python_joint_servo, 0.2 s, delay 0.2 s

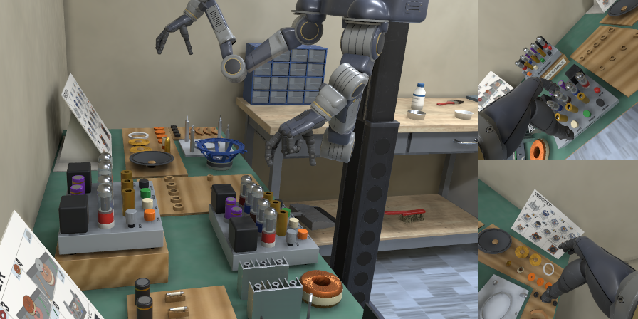R joints 11 63 24 89 -4 -115 -32, 540 -376 375, 0 0 -100, 100 0 0, 96, tips 15 -12 123, 21 106 124, 4 106 125, -13 107 122, -28 104 102. L joints 43 19 16 115 32 -114 -51, 344 413 207, 0 0 -100, -98 18 0, 94, tips 15 8 124, 24 -101 126, 6 -102 126, -10 -40 65, -21 -39 57. Torso joints 694. Base. Camera 774 1480 595, -25 -91 -33, -97 25 6
right.servo_j([0.192, 1.093, 0.410, 1.552, -0.078, -2.013, -0.556])
right.gripper.move(0.096)
right.move_thumb(0.015, -0.012, 0.123)
right.move_index(0.021, 0.106, 0.124)
right.move_middle(0.004, 0.106, 0.125)
right.move_ring(-0.013, 0.107, 0.122)
right.move_little(-0.028, 0.104, 0.102)
left.servo_j([0.757, 0.333, 0.281, 1.999, 0.567, -1.998, -0.889])
left.gripper.move(0.094)
left.move_thumb(0.015, 0.008, 0.124)
left.move_index(0.024, -0.101, 0.126)
left.move_middle(0.006, -0.102, 0.126)
left.move_ring(-0.010, -0.040, 0.065)
left.move_little(-0.021, -0.039, 0.057)
torso.move(0.694)
base.move(0.000, 0.000, 0.000)

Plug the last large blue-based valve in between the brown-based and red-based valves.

right.servo_j([0.192, 1.093, 0.410, 1.551, -0.078, -2.013, -0.556])
left.servo_j([1.350, 0.341, -0.183, 2.058, 0.757, -2.011, -0.779])
left.gripper.move(0.096)
left.move_thumb(0.015, 0.013, 0.123)
left.move_index(0.024, -0.106, 0.125)
left.move_middle(0.006, -0.106, 0.126)
left.move_ring(-0.010, -0.040, 0.066)
left.move_little(-0.021, -0.039, 0.059)
base.move(0.000, 0.000, -0.001)
